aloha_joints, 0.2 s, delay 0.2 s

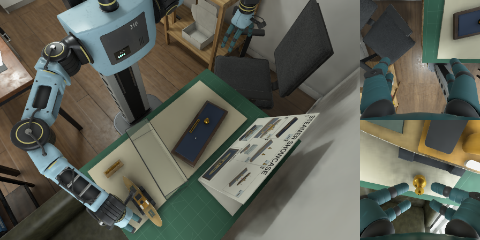R joints 86 53 -106 65 90 -71 -3, 553 -433 837, 3 -10 -99, 96 28 0, 35, tips 19 -26 110, 19 25 110, -19 25 110, -19 -25 110. L joints 148 81 -126 115 106 -106 124, 378 365 1084, 0 0 -100, 0 -100 0, 112, tips 19 66 131, 19 -66 131, -19 -66 131, -19 66 131. Torso joints 682. Base. Camera 702 -278 1687, -32 30 -90, 69 72 0
[2.580, 1.420, -2.205, 2.015, 1.854, -1.842, 2.159, 1.00, 0.019, 0.066, 0.131, 0.019, -0.066, 0.131, -0.019, -0.066, 0.131, -0.019, 0.066, 0.131, 1.506, 0.928, -1.857, 1.133, 1.572, -1.241, -0.055, 0.31, 0.019, -0.026, 0.110, 0.019, 0.025, 0.110, -0.019, 0.025, 0.110, -0.019, -0.025, 0.110, 0.682, 0.000, 0.000, 0.000]

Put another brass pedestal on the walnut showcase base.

[2.579, 1.417, -2.206, 2.013, 1.855, -1.840, 2.159, 1.00, 0.019, 0.066, 0.131, 0.019, -0.066, 0.131, -0.019, -0.066, 0.131, -0.019, 0.066, 0.131, 1.468, 0.910, -1.854, 1.103, 1.571, -1.206, -0.064, 0.31, 0.019, -0.026, 0.110, 0.019, 0.026, 0.109, -0.019, 0.025, 0.110, -0.019, -0.025, 0.109, 0.682, 0.000, 0.000, 0.000]
